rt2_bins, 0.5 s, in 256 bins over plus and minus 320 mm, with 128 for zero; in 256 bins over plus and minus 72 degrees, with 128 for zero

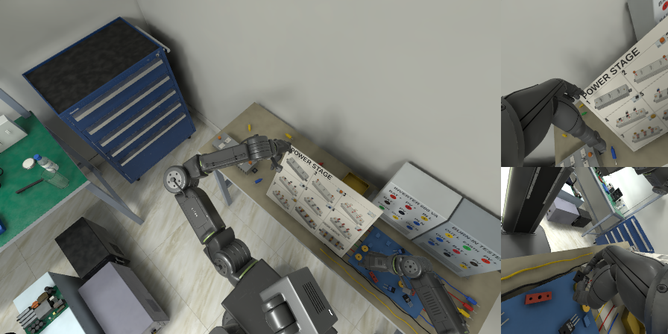R 419 -140 79, 11 6 -99, -52 85 0, 8, tips 15 24 90, 15 52 92, 6 37 54, -9 35 49, -18 35 44. L 448 331 312, 0 0 -100, -100 0 0, 81, tips 13 10 103, 18 -89 104, 3 -90 105, -11 -90 102, -24 -88 86. Base. Camera 43 18 1211, 30 37 -88, 69 -72 -7

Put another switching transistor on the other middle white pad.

0 119 128 130 128 128 128 255 128 128 128 128 128 128 128 128 128 128 128 128 128 128 128 128 128 128 128 128 128 0 128 128 128 128 128 128 128 128 128 128 128 128 128 128 128 128 128 128
